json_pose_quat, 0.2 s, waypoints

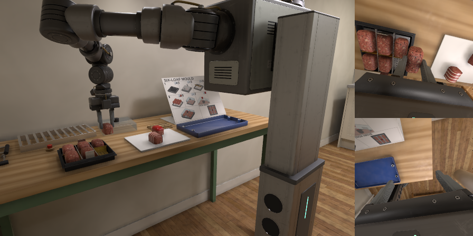R 428 -466 1163, 0 0 -100, 0 -100 0, 110. L 460 418 987, 0 0 -100, -9 -100 0, 35. Base. Camera -410 699 1237, 77 -58 -25, -60 -80 -2
{"right": {"position": [0.428, -0.466, 1.163], "rotation": [0.000, -1.000, 0.000, 0.000], "gripper": 0.110}, "left": {"position": [0.460, 0.418, 0.987], "rotation": [0.002, 0.999, -0.043, 0.000], "gripper": 0.035}, "base": [0.000, 0.000, 0.000]}

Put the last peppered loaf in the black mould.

{"right": {"position": [0.428, -0.467, 1.163]}, "left": {"position": [0.417, 0.451, 0.984], "rotation": [0.003, 0.999, -0.034, 0.000], "gripper": 0.034}}
